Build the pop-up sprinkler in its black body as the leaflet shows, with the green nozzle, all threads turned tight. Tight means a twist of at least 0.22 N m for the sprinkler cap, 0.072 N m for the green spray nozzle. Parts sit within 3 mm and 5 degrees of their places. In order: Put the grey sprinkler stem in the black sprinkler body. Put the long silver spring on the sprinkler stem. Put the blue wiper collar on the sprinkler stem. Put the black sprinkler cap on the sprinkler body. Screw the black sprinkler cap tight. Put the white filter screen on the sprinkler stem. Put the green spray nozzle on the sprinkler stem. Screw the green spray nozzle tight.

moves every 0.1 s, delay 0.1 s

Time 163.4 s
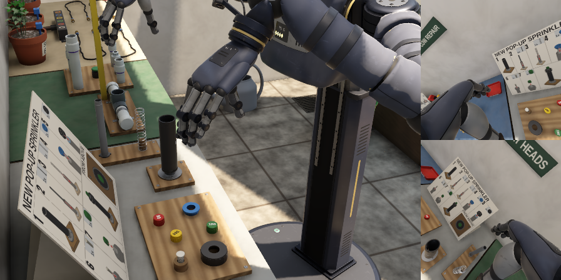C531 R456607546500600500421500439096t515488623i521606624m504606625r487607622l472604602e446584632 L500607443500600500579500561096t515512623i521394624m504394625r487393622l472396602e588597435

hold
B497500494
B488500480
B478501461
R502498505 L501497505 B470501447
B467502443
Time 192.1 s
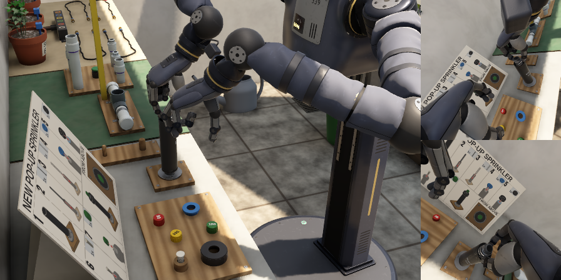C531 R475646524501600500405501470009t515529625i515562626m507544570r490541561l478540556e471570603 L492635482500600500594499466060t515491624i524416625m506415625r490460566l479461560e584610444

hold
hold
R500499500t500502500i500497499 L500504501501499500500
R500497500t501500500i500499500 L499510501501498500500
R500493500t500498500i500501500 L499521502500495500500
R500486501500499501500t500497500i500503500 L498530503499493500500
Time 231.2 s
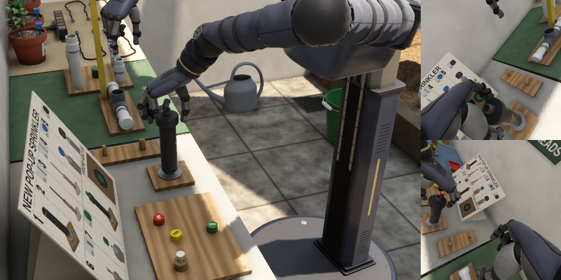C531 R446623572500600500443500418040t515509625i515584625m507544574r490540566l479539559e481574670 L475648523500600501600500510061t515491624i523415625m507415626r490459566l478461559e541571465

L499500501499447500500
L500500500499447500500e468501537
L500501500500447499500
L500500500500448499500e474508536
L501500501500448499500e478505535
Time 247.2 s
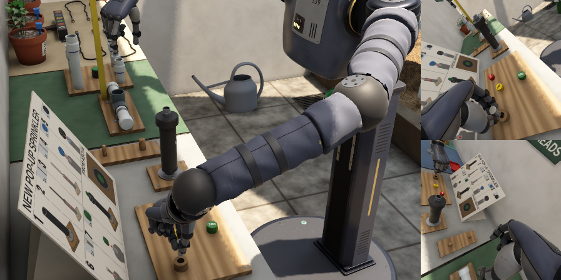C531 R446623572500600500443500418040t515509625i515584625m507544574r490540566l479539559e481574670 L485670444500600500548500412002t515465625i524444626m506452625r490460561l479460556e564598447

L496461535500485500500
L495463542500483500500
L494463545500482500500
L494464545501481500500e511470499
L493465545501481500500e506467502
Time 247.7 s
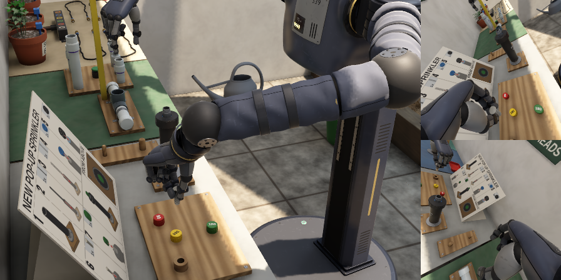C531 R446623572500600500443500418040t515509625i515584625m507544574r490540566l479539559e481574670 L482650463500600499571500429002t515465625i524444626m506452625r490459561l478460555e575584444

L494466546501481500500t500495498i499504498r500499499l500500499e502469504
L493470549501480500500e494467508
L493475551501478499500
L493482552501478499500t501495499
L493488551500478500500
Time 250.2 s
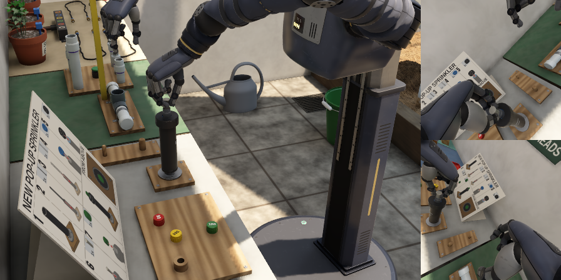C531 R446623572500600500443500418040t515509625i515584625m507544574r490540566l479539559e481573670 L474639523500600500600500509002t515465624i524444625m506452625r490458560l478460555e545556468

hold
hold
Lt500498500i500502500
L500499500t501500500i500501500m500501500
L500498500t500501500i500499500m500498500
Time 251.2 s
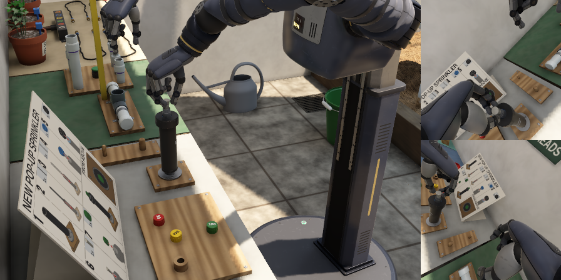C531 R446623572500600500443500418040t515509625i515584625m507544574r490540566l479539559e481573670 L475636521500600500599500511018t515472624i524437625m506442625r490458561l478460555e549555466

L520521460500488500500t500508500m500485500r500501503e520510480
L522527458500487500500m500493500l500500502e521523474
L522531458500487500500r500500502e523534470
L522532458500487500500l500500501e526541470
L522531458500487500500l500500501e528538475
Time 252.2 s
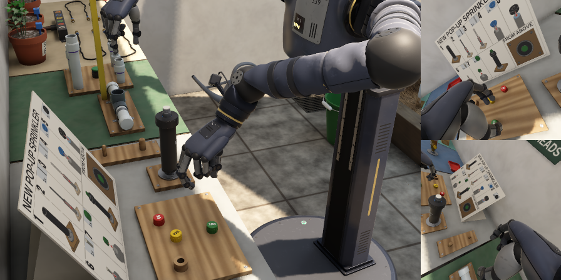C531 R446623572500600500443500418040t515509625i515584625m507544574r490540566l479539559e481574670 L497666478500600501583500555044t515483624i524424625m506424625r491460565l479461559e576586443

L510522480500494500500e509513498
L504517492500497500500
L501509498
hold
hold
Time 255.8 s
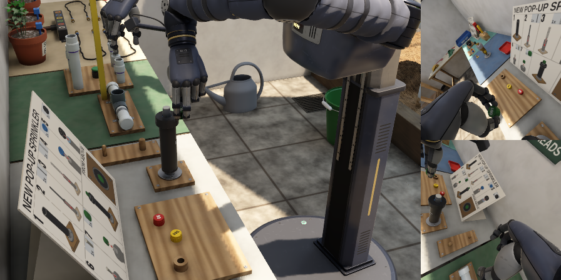C531 R446623573500600500443500418040t515509625i515584625m507544574r490540566l479539559e481574670 L482634509500600500470500595016t515471624i524440625m506440625r490457555l478458551e530562482

L482499536500466500500e474497553
L485500531500471500500e480505542
L488501523501479501500e486508528
L493506513501488500500e492508516
L497507505500494500500e497504508
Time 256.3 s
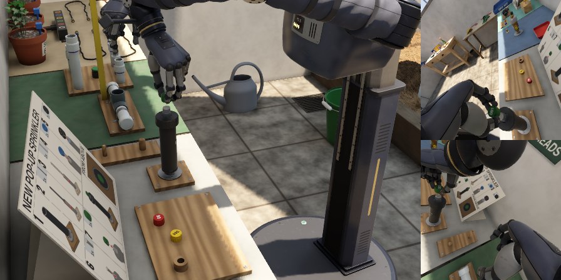C531 R446623573500600500443500418040t515509625i515584625m507544574r490540566l479539559e481574670 L474635523500600500430500572016t515471624i524440625m506440625r490457555l478458551e521564502

hold
hold
hold
L501502499
L502504499
L502506499e500500500
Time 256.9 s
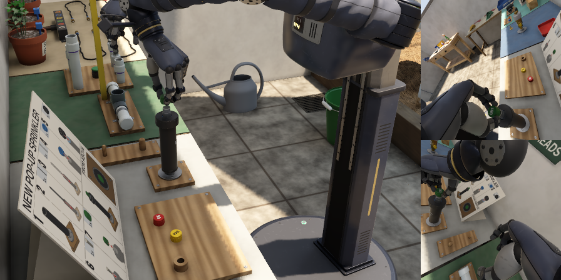C531 R446623572500600500443500418040t515509625i515584625m507544574r490540566l479539559e481574670 L475636523500600500429500571016t515471624i524440625m506440625r490457555l478458551e520565503

L501507499e500500501
L500508500e499502502
L500507500e499502502
L500504500
hold
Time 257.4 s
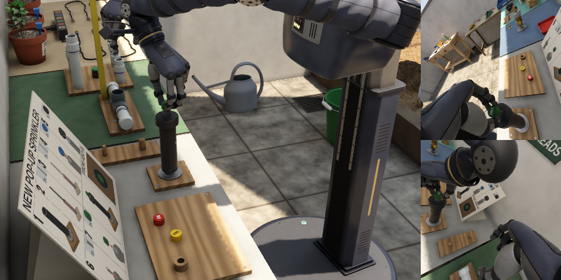C531 R446623572500600500443500418040t515509625i515584625m507544574r490540566l479539559e481574670 L475640523500600500429500571016t515471624i524440625m506440625r490457555l478458551e520565504

hold
hold
hold
hold
L500500500500506500500e500502496
L500500500500513500500e501504491
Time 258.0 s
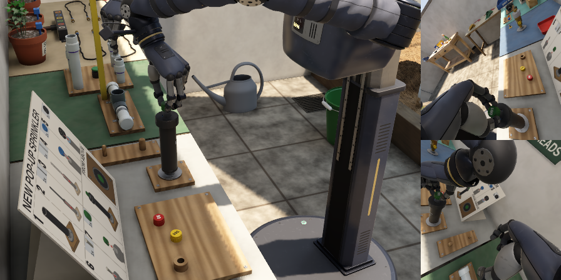C531 R446623572500600500443500418040t515509625i515584625m507544574r490540566l479539559e481574670 L475640523500600500431500573016t516471624i524440625m506440625r490457555l478458551e520565503

L501501500501524500500e502507484
L501501500501534500500e505507479
L500500500500543500500
L500500500500549500500e513485482
L501500500500553500500e516486476
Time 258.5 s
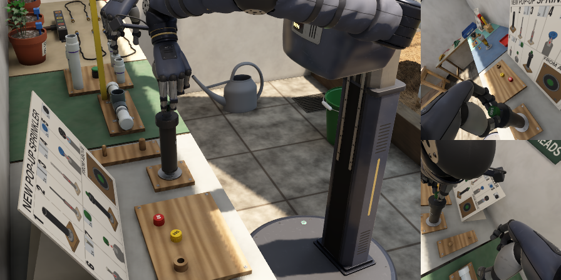C531 R446623572500600500443500418040t515509625i515584625m507544574r490540566l479539559e481574670 L474640523500600500490500600016t516471624i524440625m506440625r490457555l478458551e523565494

L501500500500553500500
L500501500500553500500
L501501500500553500500e525493466
L501501500501553500500
L501501501501553500500e531501462
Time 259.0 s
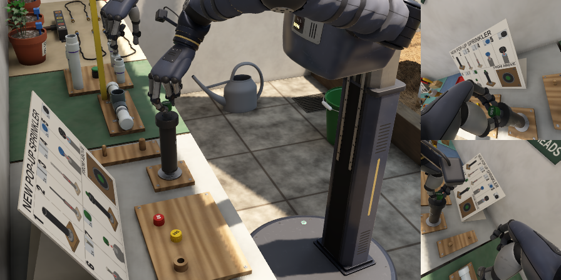C531 R446623572500600500443500418040t515509625i515584625m507544574r490540566l479539559e481574670 L474640523500600500577500563016t516471624i524440625m506440625r490457555l478458551e535561476

L501501500501553500500
L501501500500552500500e531507467
L501501500500547500500
L501501500501542500500
L501501500501538499500e513505488
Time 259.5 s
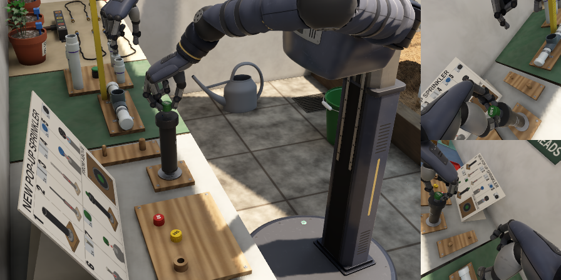C531 R446623572500600500443500418040t515509625i515584625m507544574r490540566l479539559e481574670 L474640523500600499598500479016t516470624i524439625m506439625r490457555l478458551e549564461

L501501500501535499500
L501501500501532500500e505523488
L501500500501532500500e502540486
L501501500501535499500e497553489
L500501500501539499500e490558497
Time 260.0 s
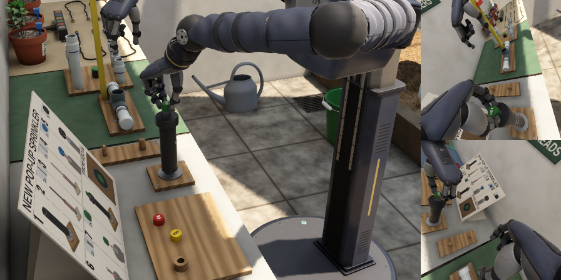C531 R446623572500600500443500418040t515509625i515584625m507544574r490540566l479539559e481574670 L474640524500600499567500425016t515470624i524440625m506439625r490457555l478458551e550579455

L501501500500543499500
L501501500500548500500
L500501500500552500500
L500501500500553500500
L500501500500553500500e464502536
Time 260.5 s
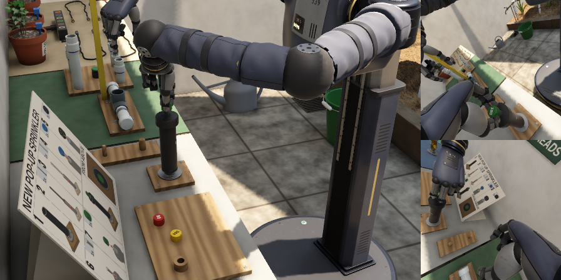C531 R446623572500600500443500418040t515509625i515584625m507544574r490540566l479539559e481574670 L475640523500600500485500401016t516470624i524440625m506440625r490457555l478458551e537595465

L500500500500554500500e463492541
L500500500499554500500t502489497
L500500500499554500500e470492544
L500501500499553500500e476482542
L500500500499553500500e481474539
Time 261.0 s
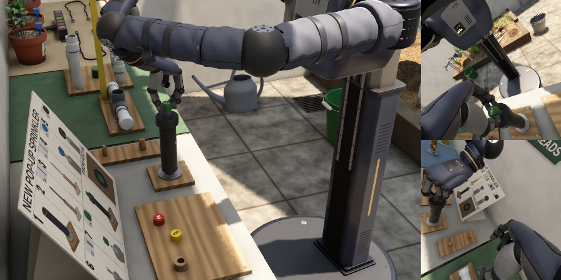C531 R446623572500600500443500418040t515509625i515584625m507544574r490540566l479539559e481573670 L475640524500600501409501458016t517471624i524440625m506440625r490457555l478458551e522590487

L500500499498550501500e487472532
L500500499498541501500e493477522
L500500499499528500500e496486514
L500500499500514500500
hold
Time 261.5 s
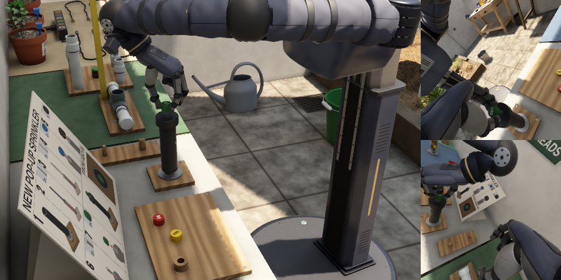C531 R446623572500600500443500418040t515509625i515584625m507544574r490540566l479539559e481574670 L475640524500600500402500519016t517471624i524440625m506440625r490457555l478458551e518581497

hold
L500500500t500490498i499505499m500504499
L500500500499498500500t500496499i499502499m500501499
L500500500500495500500t500501500i500499500m500499500
L500501500500491500500t500502500i500498500m500498500
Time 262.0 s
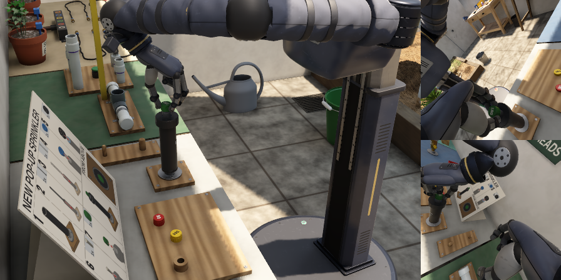C531 R446623572500600500443500418040t515509625i515584625m507544574r490540566l479539559e481574670 L475640524500600500401500516018t517472624i524439625m506439625r490457555l478458551e518581497

L500500500500479500500t500503500i500497500m500497500
L500500500500467500500t500504500i500496500m500496500
L500500499500457500500i500494500m500494500r500502504l500501503e509504478
L500500499500450500500t499501500m500495500
L500499499500447501500r500502507l501502506
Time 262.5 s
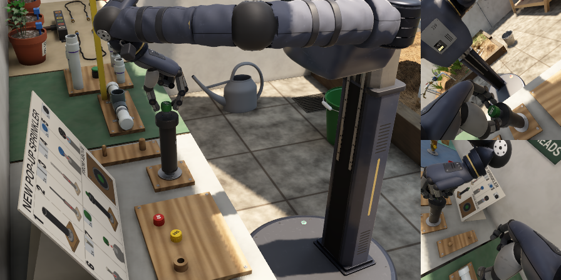C531 R446623572500600500443500418040t515509625i515584625m507544574r490540566l479539559e481574670 L474640524500600499411500455029t516476624i524432626m507432625r490458558l478459553e522583488

L501500500500447501500i499499500r500500504
L501500500501446500500r500500504l500500503e531497456
L501499500501446500500l500500502
L501499500500446501500r500500502e537486462
L501499500500447501500
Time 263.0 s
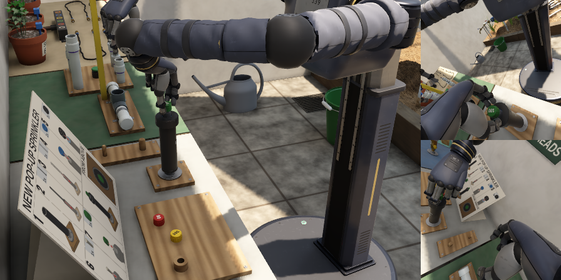C531 R446623572500600500443500418040t515509625i515584625m507544574r490540566l479539559e481574670 L474640524501600499489499401030t516476624i523431626m507431625r490459564l478461559e537581466

L501499500501448501500r500501501l501500501e533474477
L500500500501449501500r500501501
L500500500500454501500e519455501
L501499502500460500500t499500500
L500499502500465500500e501438533
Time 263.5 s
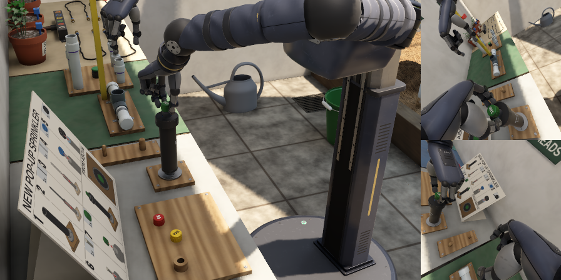C531 R446623572500600500443500418040t515509625i515584625m507544574r490540566l479539559e481574670 L475640523501600499569499427030t515476624i523431626m507431625r490460566l479461559e549561462

L500499501500473501500
L500499500500480501500
L500500500500484500500e495466539
L500500499500485499500e496478530
L501500499501486499500e498487519
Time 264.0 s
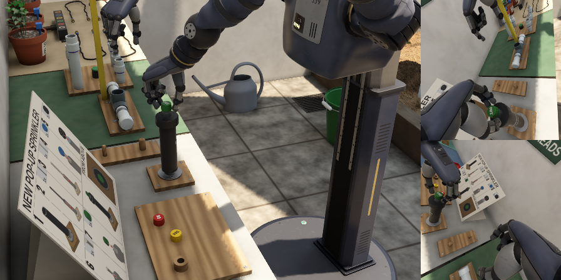C531 R446623573500600500443500418040t515509625i515584625m507544574r490540566l479539559e481574670 L475640524500600499591500458030t515476624i523431626m507431625r490460566l479461559e547539482

L501500500501486500500e499495508
L500500501500486500500
L499500500500481500500
L499500499500468500500
L499499500500457501500e488517493
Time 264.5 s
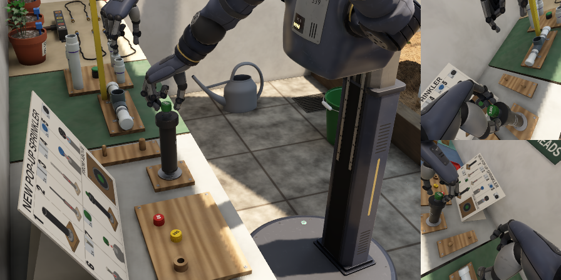C531 R446623572500600500443500418040t515509625i515584625m507544574r490540566l479539559e481574670 L475640523501600500600499493030t515476624i523431626m507431625r490460566l479461559e546540482

L499499501500451501500e480527493
L500500501500448500500e473537496
L500500500500446499500e468544501
L501501499500446499500e467537513
L501501500500446499500
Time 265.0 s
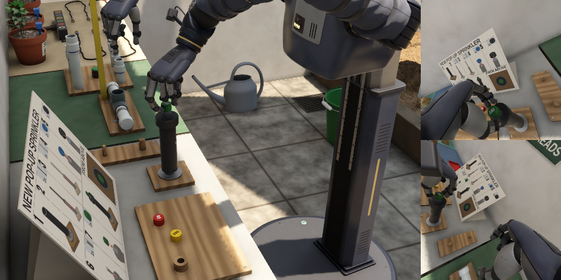C531 R446623572500600500443500418040t515509625i515584625m507544574r490540566l479539559e481573670 L474640523500600501564500577030t515476624i523431626m507431625r490460566l479461559e533558482

L501500501499446499500
L501500502500446499500e478513532
L501501501500446500500
L500500500500447500500e483529516
L500500500500449500500e485535509
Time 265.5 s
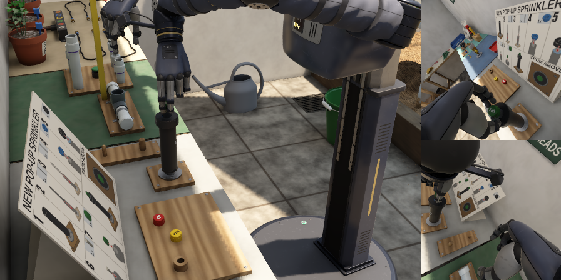C531 R446623573500600500443500418040t515509625i515584625m507544574r490540566l479539559e481574670 L474640524499600500471500596030t515476624i523431626m507431625r490460566l479461559e522568495

L501501499500457499500e491513513
L501501500500468499500e497479527
L500499500500483500500e501473524
L499498501500494501500
hold
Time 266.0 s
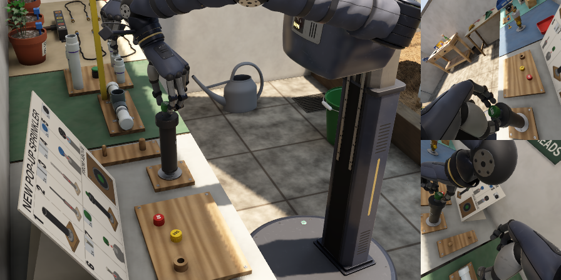C531 R446623573500600500443500418040t515509625i515584625m507544574r490540566l479539559e481574670 L475640524500600500429500570030t515476624i523431626m507431625r490460566l479461559e520565504

L500500498
Lt500496500i500505500m500504500
Lt500495500m500505500
L500500501500501500500t500495500i500506500m500505500
L500500500500502500500t500495500i500506500m500505500e499504497
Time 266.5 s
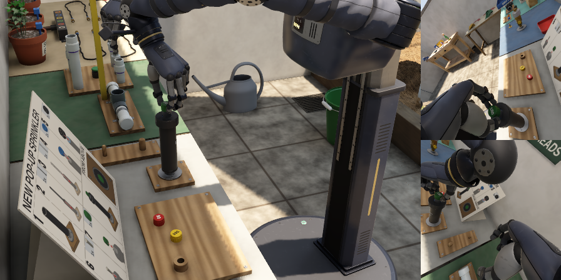C531 R446623572500600500443500418040t515509625i515584625m507544574r490540566l479539559e481574670 L475640524500600500429500571021t515472624i523436626m506436625r490460566l479461559e520565504

L500500500500505500500t500498500i500506500m500505500e500505494
L501500499500514500500t500499500i500502500m500501500e501505490
L501501500500525500500t501494498i499503498m500501499e502508485
L500501500500538500500t501489497i499505498m500503498r500500497l500500498e505507479
L500500500500548500500t501487496i499507498m499504498
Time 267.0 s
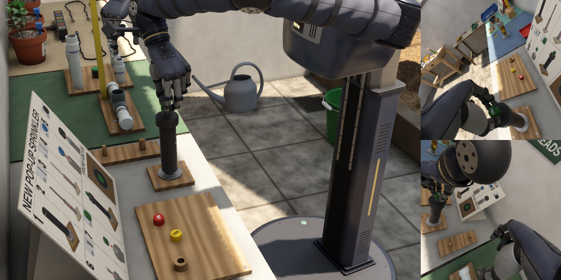C531 R446623572500600500443500418040t515509625i515584625m507544574r490540566l479539559e481574670 L475640523500600500459500591017t515470624i524438626m507438625r490460565l479461559e521568497

L500500500500553500500r500500497l501500497
L501500500500555500500r500500497
L500500500500555500500r500500497l501500498
L500500500500554500500t500490497r500500497l500500498
L500500500501554500500
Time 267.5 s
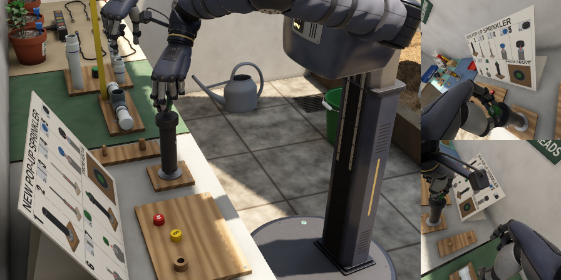C531 R446623572500600500443500418040t515509625i515584625m507544574r490540566l479539559e481574670 L474640524500600500554500584016t515469624i524438626m506438625r490460560l479461555e530563482

L500500500501555500500r500499497l500500498
L501500500500555500500e533503461
L501500500500553500500l500499498
L501500501500549500500e529506472
L500500501501544500500i499508497m501504498r499499499
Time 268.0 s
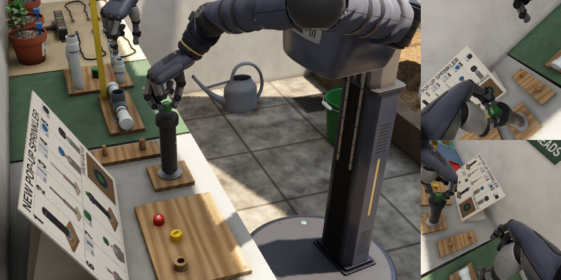C531 R446623572500600500443500418040t515509625i515584625m507544574r490540566l479539559e481574670 L475640523500600499600500502016t514469624i524438626m505438625r491459557l479460552e546565463

L500500500501540500500
L501501500501536500500m500505498r500499499l500499499e510505491
L500500501500533500500
L500499501500532500500e502523491
L500500501500534500500t503490497r499499499e500543488
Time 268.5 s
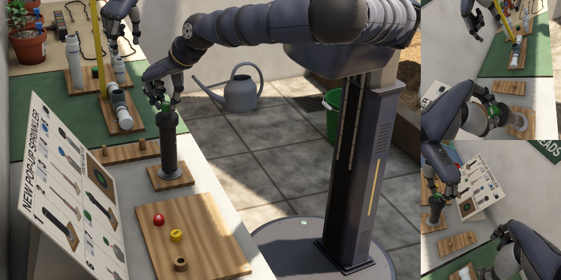C531 R446623572500600500443500418040t515509625i515584625m507544574r490540566l479539559e481574670 L474640524500600500580499441016t514470624i524439625m506438625r490458556l478459551e551571457

L501500501500537500500e495555492
L501500500500540500500e488555501
L501500500500546500500
L501500501500551500500
L500500501500554500500
